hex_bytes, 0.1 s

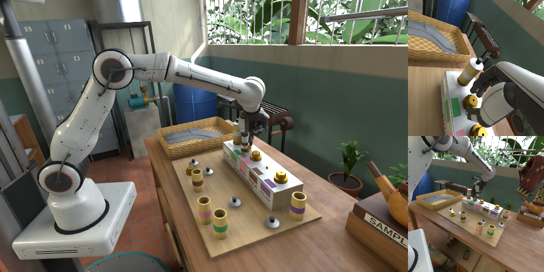R 154 432 847, -5 100 3, 35 -1 94, 39, tips 21 36 176, 34 96 178, 9 96 178, -14 57 94, -30 55 84. Base. Camera 568, -3 42 91, 100 7 0

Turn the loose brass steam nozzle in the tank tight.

800800800800800800B76800800800800800800800800800800800800800800800800800800
